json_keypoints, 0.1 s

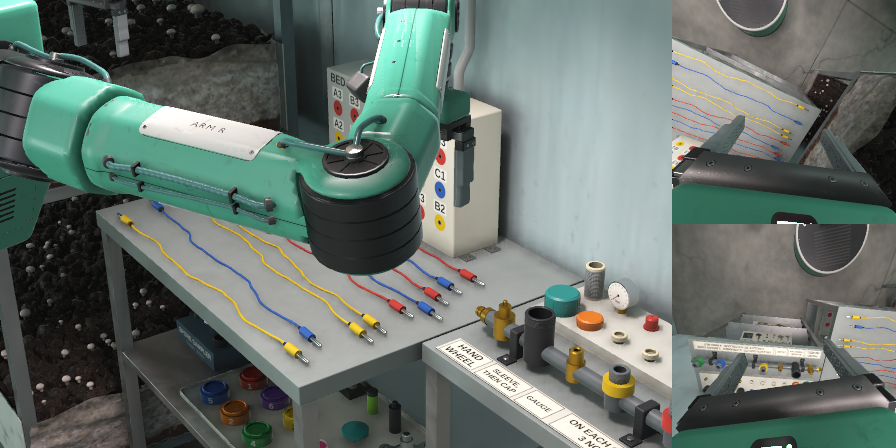R 445 -469 1271, 0 0 -100, 0 100 0, 110. L 605 366 1271, 0 0 -100, 0 100 0, 110. Base. Camera -549 -1236 1800, 67 61 -42, 66 -75 -3
{"right": {"points": [444.7, -469.1, 1390.9, 444.5, -534.0, 1270.8, 444.6, -404.0, 1270.9]}, "left": {"points": [604.8, 366.3, 1391.2, 604.5, 431.3, 1271.2, 604.6, 301.3, 1271.2]}, "base": [0.0, 0.0, 0.000]}

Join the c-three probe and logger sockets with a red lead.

{"right": {"points": [445.1, -455.2, 1386.3, 449.3, -519.5, 1266.0, 447.7, -389.5, 1266.7]}, "left": {"points": [598.5, 360.6, 1384.9, 601.8, 425.3, 1264.7, 601.9, 295.3, 1265.1]}}
